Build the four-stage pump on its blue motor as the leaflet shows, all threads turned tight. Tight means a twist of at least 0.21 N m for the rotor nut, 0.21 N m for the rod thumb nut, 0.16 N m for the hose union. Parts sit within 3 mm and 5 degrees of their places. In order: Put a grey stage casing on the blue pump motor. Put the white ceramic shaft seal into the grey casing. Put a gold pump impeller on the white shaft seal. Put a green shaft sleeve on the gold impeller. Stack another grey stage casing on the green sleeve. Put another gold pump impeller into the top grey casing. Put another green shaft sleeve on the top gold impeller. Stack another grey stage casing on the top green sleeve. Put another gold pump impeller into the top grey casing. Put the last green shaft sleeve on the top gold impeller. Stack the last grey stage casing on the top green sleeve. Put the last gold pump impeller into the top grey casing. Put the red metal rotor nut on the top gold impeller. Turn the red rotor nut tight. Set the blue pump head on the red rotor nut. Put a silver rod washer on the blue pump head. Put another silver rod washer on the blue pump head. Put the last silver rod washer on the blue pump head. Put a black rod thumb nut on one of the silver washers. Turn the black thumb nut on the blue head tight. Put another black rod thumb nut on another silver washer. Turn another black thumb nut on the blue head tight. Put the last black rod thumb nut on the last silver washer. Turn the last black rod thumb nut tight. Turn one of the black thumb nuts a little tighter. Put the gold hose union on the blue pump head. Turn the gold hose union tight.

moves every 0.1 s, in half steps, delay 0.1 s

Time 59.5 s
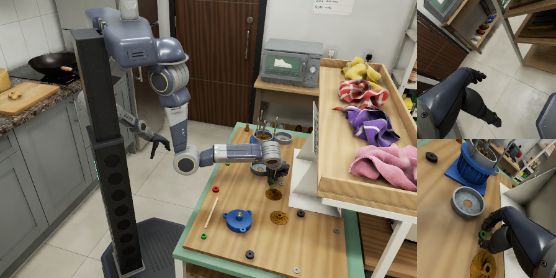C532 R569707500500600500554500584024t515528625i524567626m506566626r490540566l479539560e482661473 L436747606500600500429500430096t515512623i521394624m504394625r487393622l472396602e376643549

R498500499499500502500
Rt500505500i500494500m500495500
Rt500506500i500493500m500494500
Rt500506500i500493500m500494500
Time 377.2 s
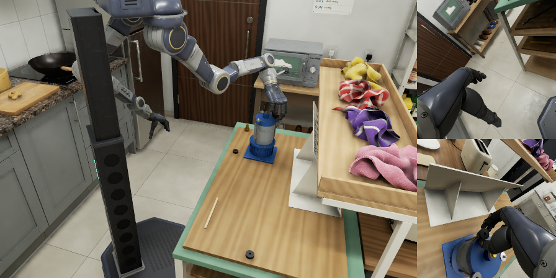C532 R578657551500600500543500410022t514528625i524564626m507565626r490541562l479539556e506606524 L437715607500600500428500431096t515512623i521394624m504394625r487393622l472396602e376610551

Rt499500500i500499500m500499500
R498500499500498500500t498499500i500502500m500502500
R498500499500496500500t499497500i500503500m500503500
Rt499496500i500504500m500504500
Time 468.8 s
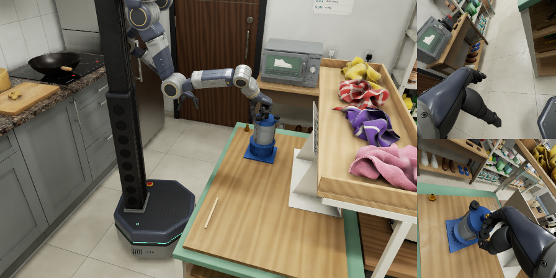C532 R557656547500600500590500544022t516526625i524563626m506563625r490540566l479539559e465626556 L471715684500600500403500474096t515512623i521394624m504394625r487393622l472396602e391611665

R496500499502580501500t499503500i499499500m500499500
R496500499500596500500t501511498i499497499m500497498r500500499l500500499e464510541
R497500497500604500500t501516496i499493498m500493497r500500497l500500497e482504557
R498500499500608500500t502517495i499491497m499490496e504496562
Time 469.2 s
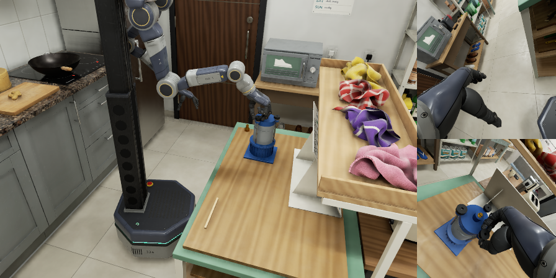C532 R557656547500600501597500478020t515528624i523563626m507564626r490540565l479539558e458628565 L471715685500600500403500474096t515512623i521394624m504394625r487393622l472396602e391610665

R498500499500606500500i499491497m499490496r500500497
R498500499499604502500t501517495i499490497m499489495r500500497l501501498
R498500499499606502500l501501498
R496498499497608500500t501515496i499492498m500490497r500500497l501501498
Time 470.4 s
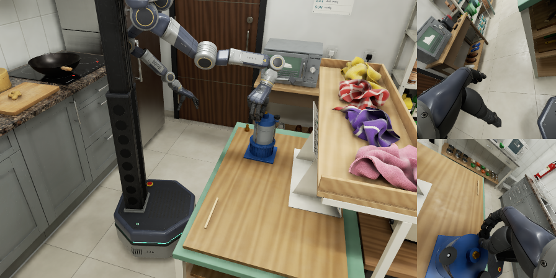C532 R557657547500600499430499428019t515529624i524562625m506563626r490541557l478541551e499597576 L471715684500600500403500474096t515512623i521394624m504394625r487393622l472396602e391610665

R497498500501502498500t501511497i499494498m500492497r499501499
Rt501512497i499493498r500502499
R497498500500496500500t501510498i499494499m500493498r500501500
R497498500500476500500t500504499i500498499m499498499
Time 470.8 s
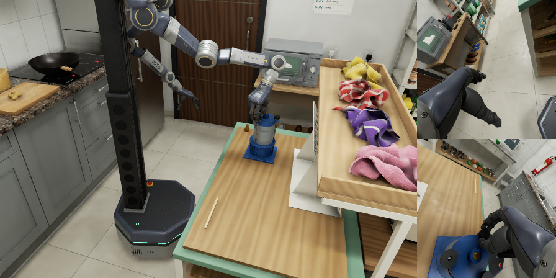C532 R557657547500600500430500428020t515528624i524562625m507564626r490543556l478542551e499598576 L471715685500600500403500474096t515512623i521394624m504394625r487393622l472396602e391610665

R499498502501450498500t500499500i500501500m499501500r500499500e457546527
R499500502501422498500t499498500i500502500m500502500r500499500
R497500500500402500500t499497500i500503500m500503500
R497498500500394500500t499497500m500503500
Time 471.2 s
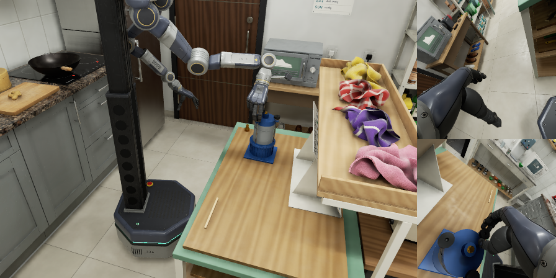C532 R557657547500600501478501403025t515526624i525565626m506566626r490542556l478542551e484612581 L471715685500600500403500474096t515512623i521394624m504394625r487393622l472396602e391610665

R498498499500392500500t500498500
R498500499498392499500
R498500499498392499500t500501500i499502500r500499502l500499501
R497498497500394500500t500501500r500499503l501497503
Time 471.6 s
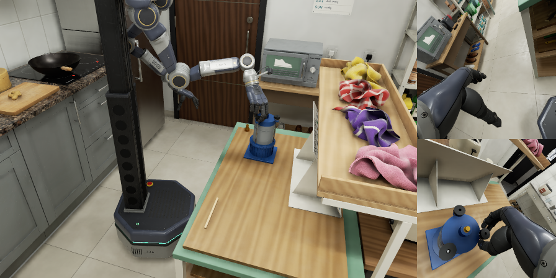C532 R557657547500600500556500417028t515524624i524567625m506568626r490541556l478542551e465624574 L471715685500600500403500474096t515512623i521394624m504394625r487393622l472396602e391610665

R497498497500396500500m500500499r500499507l501498505
R500498497500396500500l500499503e471514456
R500498497501394498500r500500504l500500502e488508442
R498500496501394498500r500501503l500500502e506500438
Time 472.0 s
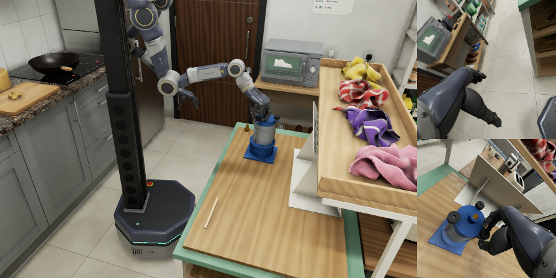C532 R557656547500600500599500483028t515525624i524568625m506568625r490540563l478540555e459628564 L471715685500600500403500474096t515512623i521394624m504394625r487393622l472396602e391611665

R495502496500398500500t500503500i500497500m500498500r500500503l501499504
R498498496500414500500t500505500i500495500m500496500
R500496497503434500500t500505500i500495500m500496500
R498498499503478500500t499500500i500495500m500496500
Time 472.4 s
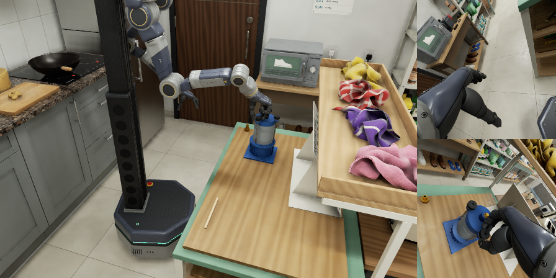C532 R557657547500600500589500546023t516527625i524564626m506565625r490540566l479539559e465625556 L471715684500600500403500474096t515512623i521394624m504394625r487393622l472396602e391610665

R498498499500528500500i500499499m500496500
R497500500499568502500m500495500
R497500500500592500500t501508498i499497499m500499499
R498498499500602500500t502514497i499493499m500496498r500500498l500501498e475508549
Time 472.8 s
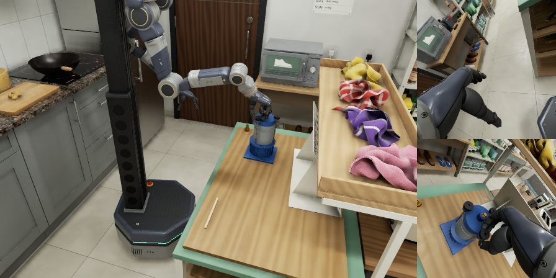C532 R557657547500600500599500515023t514526625i524563625m506563626r490540566l479539559e461627558 L471715685500600500403500474096t515512623i521394624m504394625r487393622l472396602e391610665

R497500497500606500500t503520495i499490498m500492496r500500497l501500497e497498567
R498500499500608500500m500491496l501500497
R498500499500606500500m499490496r500500497l501500497e532484546
R498500499499606502500i498491497r500500497
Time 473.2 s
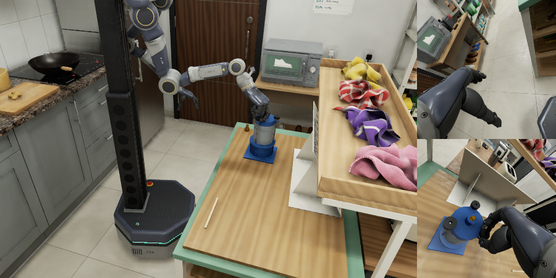C532 R557657547500600501573500432019t515529625i524562625m506564625r490540563l479539556e462626572 L471715685500600500403500474096t515512623i521394624m504394625r487393622l472396602e391610665

R498500499499606502500l500500498
R497500497499608502500r500500497l500500498
R496500499500610500500
R496500499500608500500
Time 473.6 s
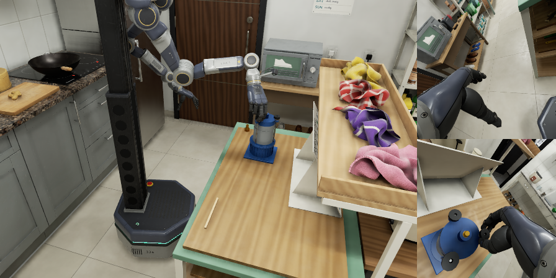C532 R557657547500600500500500400019t515529625i524562625m506564625r490540559l479539553e478616580 L471715685500600500403500474096t515512623i521394624m504394625r487393622l472396602e391611665

R496500499500608500500r500501498l500501499
R497500500500596500500
R497498500500574500500t502516495
R497498500502530501500t501508498i499496499m500496498
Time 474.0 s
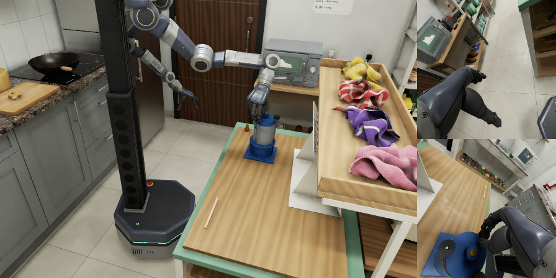C532 R557657547500600500436500423019t516529625i524562625m506564625r491541558l479540552e497599578 L471715685500600500403500474096t515512623i521394624m504394625r487393622l472396602e391610665

R497498500502480501500t500499500i500501500m500501500r500499501l500499501
R497500500501438498500t500498500i500502500m500502500
R497500500500408497500t500497500i500503500m500503500
R497500500498394499500t499497500i500503500m500504500
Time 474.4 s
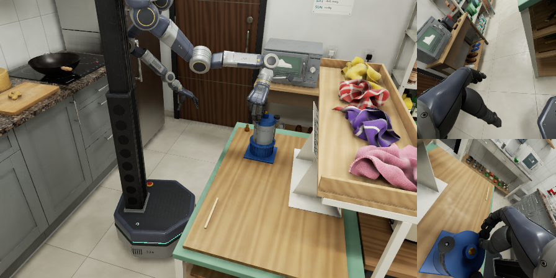C532 R557657547500600501470501405024t516526625i524565626m506566625r491540559l479539553e487610581 L471715685500600500403500474096t515512623i521394624m504394625r487393622l472396602e391610665

R497498500498392499500i500502500m500503500
R498498499500392500500m500501500
R498500499500392500500i500502500r500500501l500500501
R498500499500394500500r500500502l500500503
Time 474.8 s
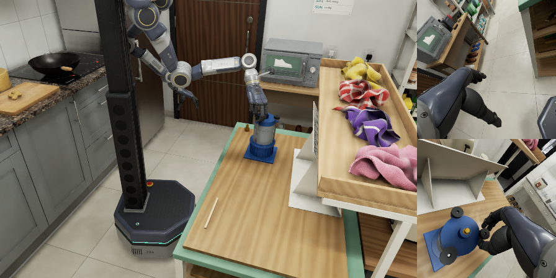C532 R557657547500600501549501413028t516524625i524567626m506568625r491540559l478539553e467624575 L471715685500600500403500474096t515512623i521394624m504394625r487393622l472396602e391610665

R498498499498396499500t499501500r499501504
R498498496498396499500m501500500r499501504l501499503
R498498496500394500500r500501503l501500502e482510449
R498498499501394498500r500500502e500504436
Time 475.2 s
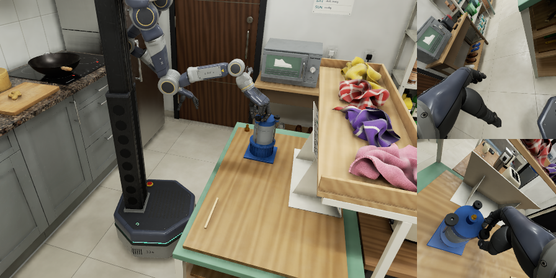C532 R557656547500600499597500475028t515525625i524568626m506568625r490541563l479538557e459628566 L471715685500600500403500474096t515512623i521394624m504394625r487393622l472396602e391610665

R497502497503396500500r500500502l500500502
R498502496502406501500t500506500i500494500m500495500r500500502l500500502
R500498497500422500500r500500502
R498498499501458498500t500502500i500494500m500495500
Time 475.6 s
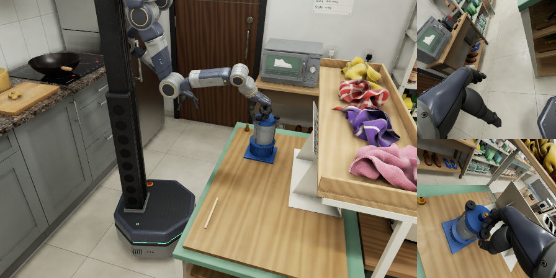C532 R557657547500600499590500543023t515527625i524565626m507565625r490541566l479539559e465626558 L471715684500600500403500474096t515512623i521394624m504394625r487393622l472396602e391611665

R498498499501510498500t500503499i500498500m500499500
R497498500502554501500t500510498i499496499m500498499r500500499
R497498500502584501500t501517496i499493498m499495498r500500497l501501498
R497498500500600500500t503521494i498491497m499492497e467510538
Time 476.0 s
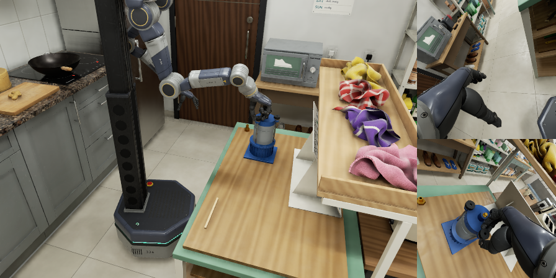C532 R557657547500600501599500513020t513529625i524564626m506564625r490541565l479539559e460627560 L471715684500600500403500474096t515512623i521394624m504394625r487393622l472396602e391610665

R500498500498606499500r500500497l501500497e486502555
R500498500498606499500t504520494i498489496m500490496r500500497l500500497e508494563
R500498500500606500500m500491497
R500498500499606502500r500500497l500500498
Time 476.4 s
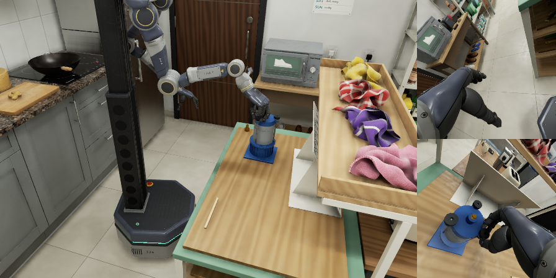C532 R557657547500600501579500438019t513529625i524563626m506563625r490540561l479539555e461627572 L471715685500600500403500474096t515512623i521394624m504394625r487393622l472396602e391611665

R500498500499606502500t505520494r500500497l500501498
R500498500500608500500
R500498500500610500500i498490497r500501497l500501498
R500498500499610502500
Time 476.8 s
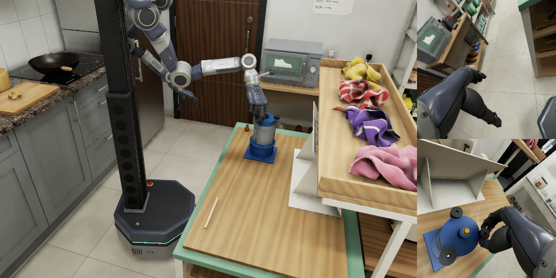C532 R557657547501600501509501400019t514529625i524563625m506563625r490541558l479540553e476618580 L471715685500600500403500474096t515512623i521394624m504394625r487393622l472396602e391611665

R500498500499610502500
R498498499499602502500r499501499l500501499
R498498499502584501500
R500496497502552501500t503513497i499493498m500494498r500501499
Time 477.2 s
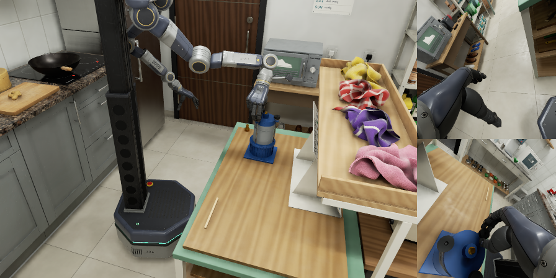C532 R557657547500600500440500420019t514529625i524563626m506563625r490542557l478541552e495601579 L471715685500600500403500474096t515512623i521394624m504394625r487393622l472396602e391611665

R498496499500500500500t501503500i500498500m500499500r501500500l500499500
R498498499500454500500t500499500i500501500m500501500
R498498499500420500500t500498500i500503500m500503500r500499501l500499501
R498500499500400500500t500497500i500504500m500504500e409578514
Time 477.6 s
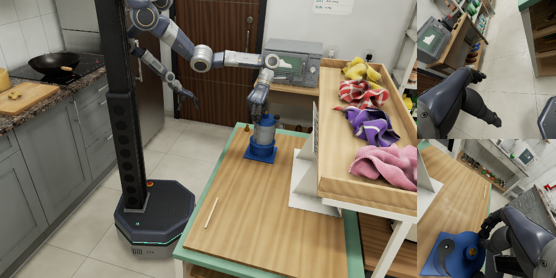C532 R557657547500600500462500408023t514527625i524565626m506565626r491542557l478540552e489608581 L471715685500600500403500474096t515512623i521394624m504394625r487393622l472396602e391611665

R498500499500392500500t500496500i500504500m500505500r500499501
R498498499500390500500t501498499r500499502l501499502
R497498500500392500500i500501499m500501499r500499506l501499505
R498498499500394500500
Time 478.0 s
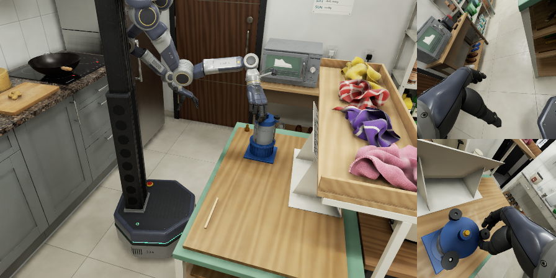C532 R557657547500600501542501409030t515525625i524569626m506569626r491540560l478539554e468622577 L471715685500600500403500474096t515512623i521394624m504394625r487393622l472396602e391610665

R497498497500394500500t500501500i500499500
R497498497500396500500r500500502l500500502
R498498499498396499500r500500502l500500502e475514449
R498498499501394498500e490508436
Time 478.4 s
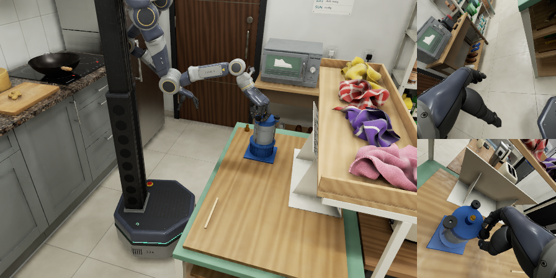C532 R557657547500600499594500467028t515525624i524568626m506568625r491540564l478539558e459628568 L471715685500600500403500474096t515512623i521394624m504394625r487393622l472396602e391611665

R497502497503394500500r500500502e512500440
R497502497502400501500
R500498497500416500500
R500496497501436498500l500500501
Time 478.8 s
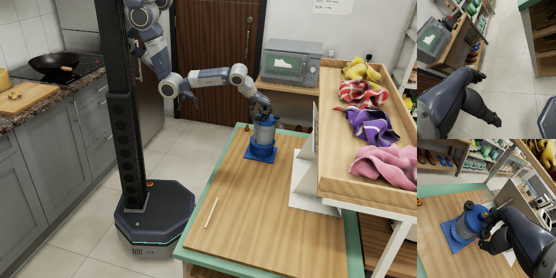C532 R557657547500600499592500538028t515525625i524568626m506568625r491540566l478539559e464626558 L471715684500600500403500474096t515512623i521394624m504394625r487393622l472396602e391611665

R498498499503464500500
hold
hold
hold
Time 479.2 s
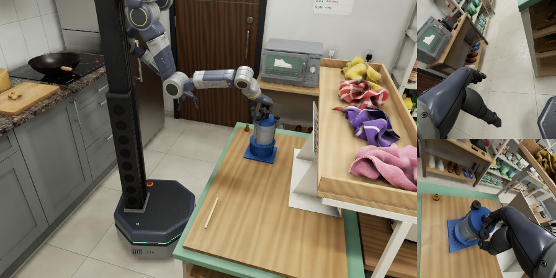C532 R557657547500600501585500552028t515525625i524568626m506568625r491540566l478539560e467625556 L471715685500600500403500474096t515512623i521394624m504394625r487393622l472396602e391611665

hold
R497500500t500505500i500495500m500497501
Ri500494500m500496501
R497500500500504500500t500505500i500494500m500495500
R497498500500526500500t500500499i499498500m500494500
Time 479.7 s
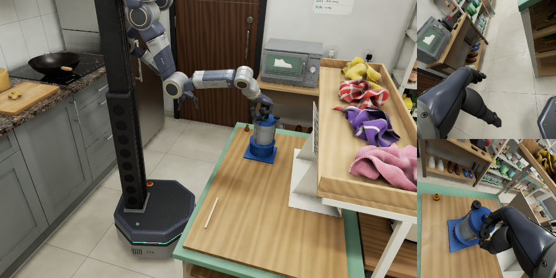C532 R557657547500600501585500552023t515528625i524565626m506566626r491540566l478539560e467625556 L471715685500600500403500474096t515512623i521394624m504394625r487393622l472396602e391611665

R497498500500550500500t501502499i499497499m500498499
R497500500500576500500t502509498i499494498m500497498r499500499l501500499
R497500500499594502500t502515496i499492497m500495497r500500497l501500497e461512535
R497498500498602499500t502515497i499492498m500494498e478504552
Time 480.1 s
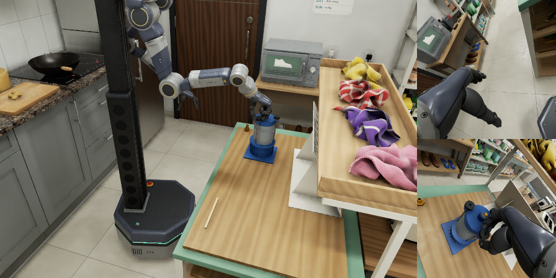C532 R557657547500600501599500510021t514528624i524564626m506564625r490540566l479539559e459628562 L471715685500600500403500474096t515512623i521394624m504394625r487393622l472396602e391610665

R498498499498606499500t503516496i498490498m500493498r500500497l501500497e497496564
R498498499500606500500t503517495i498490497m500492497r500500497l501500497
R497500500500606500500t503518495i498489497
R498500499500606500500r500500497l500500498e555472547
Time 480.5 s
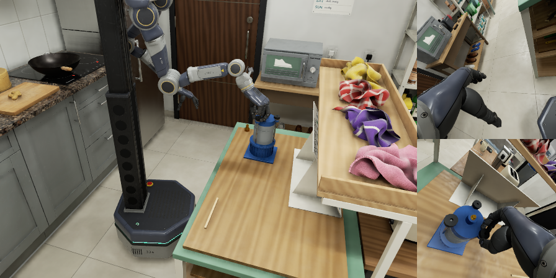C532 R557657547500600501577500437019t514530624i525563626m506564625r490540561l479539555e462626573 L471715685500600500403500474096t515512623i521394624m504394625r487393622l472396602e391611665

R498500499500608500500t504517495r500500497l500500498
R497500500499610502500
R498500499500610503500r500501498l500501498
R498500499502608501500
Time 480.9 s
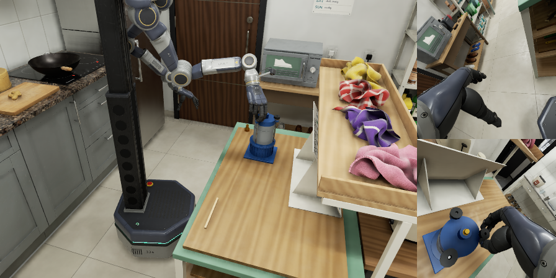C532 R557657547501600500507500400019t514530624i525563626m507564625r491539559l479539553e479615582 L471715685500600500403500474096t515512623i521394624m504394625r487393622l472396602e391611665

R498498499502606501500
R497498497502592501500t505518495i497489496m499492497r499501499l500501499
R497498497502570501500t504515496i497491497m499493498
R497498497500522500500t501506499i499496499m500497499
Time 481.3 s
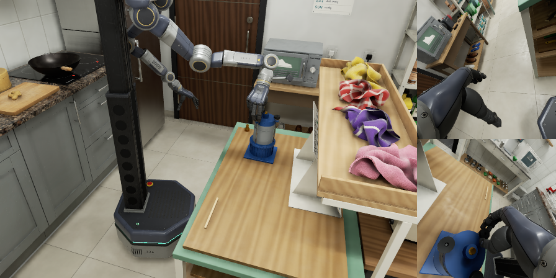C532 R557657547500600500439500421019t514529624i525563626m506563625r490541557l479541552e497599579 L471715685500600500403500474096t515512623i521394624m504394625r487393622l472396602e391610665

R496498499500472500500t499500500i501500500m501501500r501499501l500499501
R497498500500430500500t499498500i501502500m501502500
R498500499500404500500t499497500i500503500m500504500
R498500499500394500500t500496500i500504500m500504500
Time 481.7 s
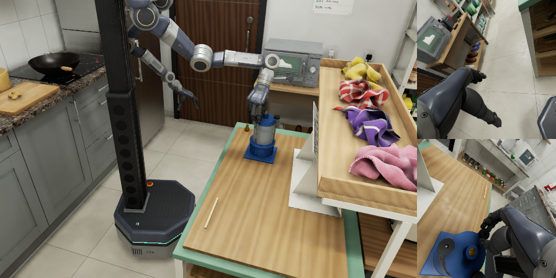C532 R557657547500600500464500407023t514527625i525565626m507565626r491540558l478540552e485610582 L471715685500600500403500474096t515512623i521394624m504394625r487393622l472396602e391610665

R498498499500392500500m500503500
R498498499500392500500t500499500i500504500m500501500r499500502l500500502
R498498499500392500500t501501500i499501500l501498503
R498500499500394500500r499501504l501499505
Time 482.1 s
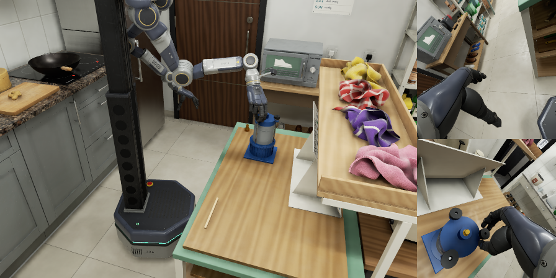C532 R557657547500600500544501410030t514524625i525569626m506569626r491540559l478540553e466624576 L471715685500600500403500474096t515512623i521394624m504394625r487393622l472396602e391610665

R497500497501396498500r500500504
R497498497501396498500r500500502
R498498499498394499500i499499500r500500502l500500502e484510446
R498498499500394500500r500500502e503504430
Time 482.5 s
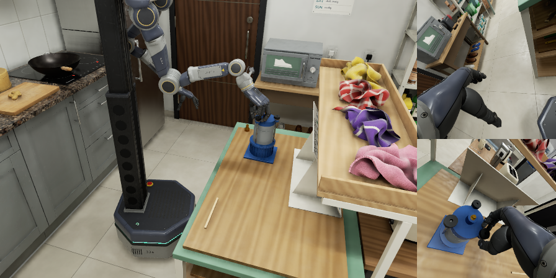C532 R557657547500600500595500469029t515525625i524569626m506569626r490540563l479539558e458628566 L471715685500600500403500474096t515512623i521394624m504394625r487393622l472396602e391611665

R497502497502394501500t500503500i499495500m500498500r500500503l500500502e525494435
R498500496503406500500t500506500i500492500m500494500
R498498496503428500500t500506500i500492499
R498498499501474498500t500501500i500497499m500494500
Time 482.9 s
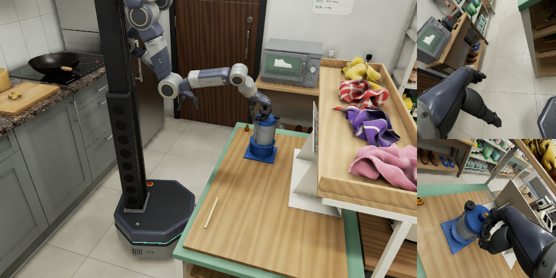C532 R557657547500600500594500534023t515527625i524565626m506566626r490540566l479539560e463627557 L471715684500600500403500474096t515512623i521394624m504394625r487393622l472396602e391611665

R497498497500524500500t500507498i499495498m500498498l500500499
R496500499500564500500t500514496i499493498m500496498r500500497l500500498
R497500497500590500500t501520494i498490497m499493496l501500497
R498498499500602500500m499492497r500500497e475508547
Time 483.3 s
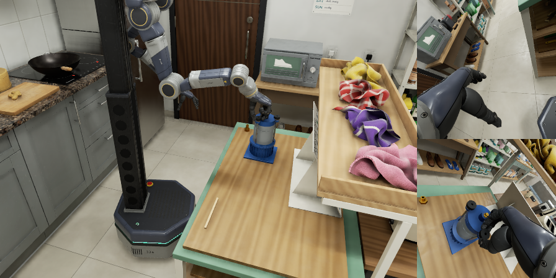C532 R557657547500600500599500516020t515529625i524563626m507565626r490540564l479539558e459628560 L471715685500600500403500474096t515512623i521394624m504394625r487393622l472396602e391610665

R500498497500606500500t502517495i498489497r500500497l501501497e497498564
R498498499500608500500m500491497r500500497e513492560
R498498499500606500500r500500497l500500498
R497498497500606500500r500500497l500500498
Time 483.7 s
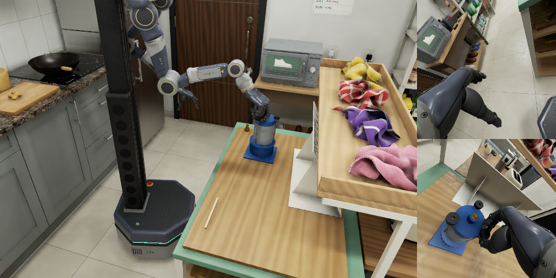C532 R557657547500600501586500449019t515530624i524563626m506565625r490540561l479540555e459627569 L471715685500600500403500474096t515512623i521394624m504394625r487393622l472396602e391611665

R497498497499608502500
R497498497499608502500r500501498l500501498
R497498497500608500500
R496498499500608500500
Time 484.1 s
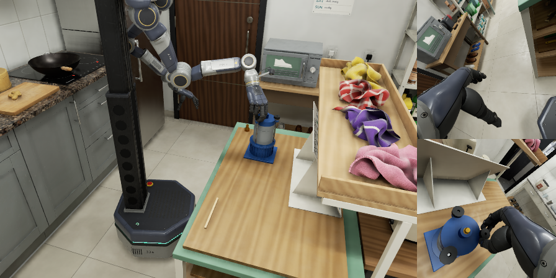C532 R557657547500600501513501401019t515530625i524562626m506564625r491540558l479540553e478617579 L471715685500600500403500474096t515512623i521394624m504394625r487393622l472396602e391611665

R496498499500608500500r499501498l500501499
R496498499499596502500
R496498499500576500500
R496498499500536500500t501509497i499495498m500496498r500501500
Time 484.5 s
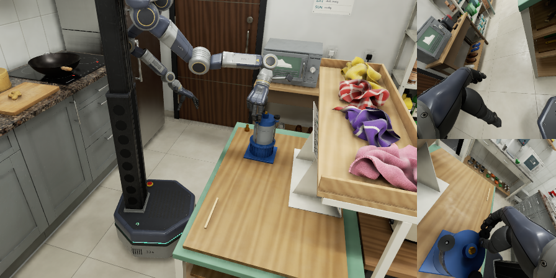C532 R557657547500600500441500419019t515529625i524562626m506564626r490541556l478541552e497600578 L471715685500600500403500474096t515512623i521394624m504394625r487393622l472396602e391610665

R496498499500486500500t500501500i500501500m500499500r501500501l500499501
R496498499501442498500t500499500i500502500m500502500
R496498502501410498500t500498500i500503500m500503500
R497500500500396500500t499497500i500504500m500504500e406580508
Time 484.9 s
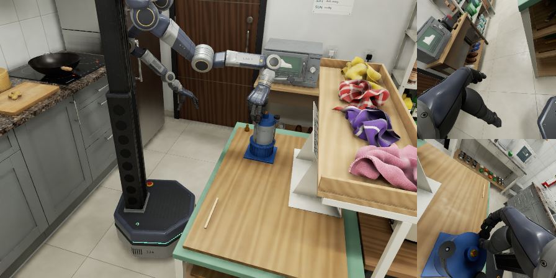C532 R557657547500600501458501409023t515527625i524564626m506566626r491541557l478540552e487610580 L471715685500600500403500474096t515512623i521394624m504394625r487393622l472396602e391610665

R498500499500392500500t499497500i500504500
R498500499498392499500i500503500
R498500499498392499500t500500499i500503500r500498503l500500502
R498498499500392500500i499501500r499499506l500500503
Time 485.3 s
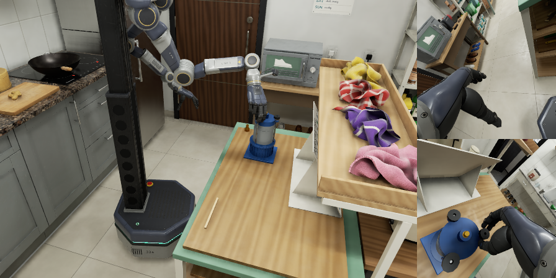C532 R557657547500600500538500407030t515524625i524568626m506569626r491541557l478540553e467624576 L471715685500600500403500474096t515512623i521394624m504394625r487393622l472396602e391611665

R498498499500394500500t500501500m500499500l501499503
R498498499500396500500i500499499r500500503l500500502
R498498499501396498500r500500502l500500502e477510445
R498500499501394498500r500500502l500500502e494504431
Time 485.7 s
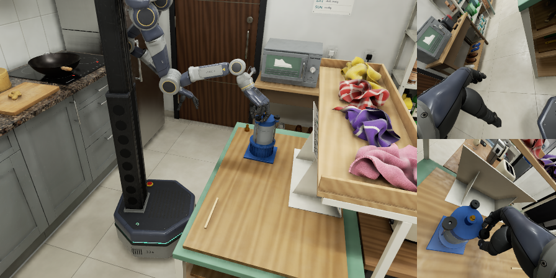C532 R557657547499600500593501463028t515525625i524569625m506568626r490540563l478540556e458628566 L471715685500600500403500474096t515512623i521394624m504394625r487393622l472396602e391611665

R497502497500392500500r500500502e516496433
R497500497501402498500r500500502l500500502
R498500496503422500500
R498498499502446501500l501500501
